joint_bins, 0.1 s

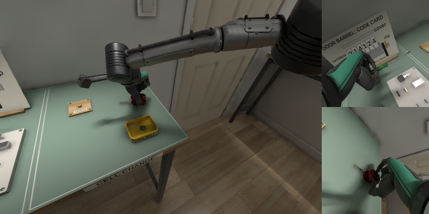R joints 131 19 -115 99 69 -80 81, 588 -52 882, 4 -29 -96, 100 -7 6, 20, tips 17 23 107, 17 70 108, 6 45 63, -10 43 56, -22 42 51. L joints 110 98 -77 106 -84 68 -155, 501 441 971, 4 -29 -96, -98 -17 1, 2, tips 18 -33 107, 19 -57 108, 7 -44 68, -10 -41 61, -20 -38 55. Torso joints 143. Base. Head -14 27. Camera 203 -22 1185, 71 -21 -67, -23 -97 6

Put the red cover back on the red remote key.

127 128 127 128 127 128 129 13 128 128 128 128 128 128 128 128 128 128 128 128 128 128 128 128 128 128 128 128 128 128 0 128 128 128 128 128 128 128 128 128 128 128 128 128 128 128 128 128 128 128 128 128
